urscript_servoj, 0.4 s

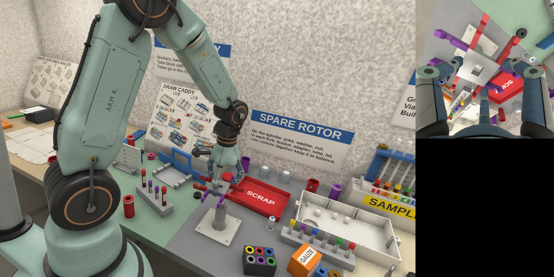R joints 25 12 124 4 39 -34, 346 -160 1013, 1 0 -100, 100 10 1, 71, tips 0 -50 146, 36 19 146, -35 19 146. Torso joints 311. Base. Camera -235 -369 1474, 81 38 -44, 46 -89 8
servoj([0.4375, 0.2057, 2.1710, 0.0721, 0.6804, -0.5873])
rq_move(128)
set_thumb([0.000, -0.050, 0.146])
set_index([0.036, 0.019, 0.146])
set_middle([-0.035, 0.019, 0.146])
set_torso([0.311])
set_base([0.000, 0.000, 0.0000])

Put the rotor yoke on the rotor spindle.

servoj([0.4922, 0.2309, 2.1725, 0.0641, 0.6539, -0.5624])
rq_move(154)
set_thumb([0.000, -0.017, 0.138])
set_index([0.014, -0.006, 0.134])
set_middle([-0.014, -0.005, 0.135])
